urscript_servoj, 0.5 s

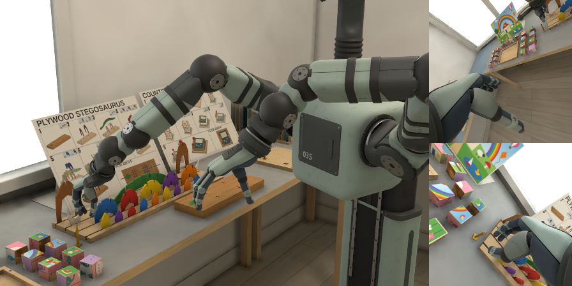R joints 122 -10 -15 80 17 -28 58, 604 -329 95, -2 2 -100, 40 -92 -2, 20, tips 12 23 104, 20 56 106, 5 56 105, -9 34 55. L joints 147 39 55 117 50 -10 -34, 483 132 265, 1 0 -100, -91 41 -1, 81, tips 13 10 103, 18 -89 104, 3 -89 105, -11 -90 102. Torso joints 649. Base. Camera 1029 987 694, -50 -81 -30, -85 52 0
servoj([2.1285, -0.1728, -0.2644, 1.3977, 0.3013, -0.4947, 1.0181]) # right
rq_move(191) # right
set_thumb([0.012, 0.023, 0.104]) # right
set_index([0.020, 0.056, 0.106]) # right
set_middle([0.005, 0.056, 0.105]) # right
set_ring([-0.009, 0.034, 0.055]) # right
servoj([2.5677, 0.6793, 0.9588, 2.0472, 0.8711, -0.1684, -0.5856]) # left
rq_move(0) # left
set_thumb([0.013, 0.010, 0.103]) # left
set_index([0.018, -0.089, 0.104]) # left
set_middle([0.003, -0.089, 0.105]) # left
set_ring([-0.011, -0.090, 0.102]) # left
set_torso([0.649])
set_base([0.000, 0.000, 0.0000])

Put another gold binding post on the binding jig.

servoj([1.9973, -0.1584, -0.2834, 1.2074, 0.3237, -0.5583, 1.0223]) # right
rq_move(190) # right
set_ring([-0.008, 0.034, 0.055]) # right
servoj([2.5693, 0.6804, 0.9594, 2.0493, 0.8720, -0.1687, -0.5845]) # left
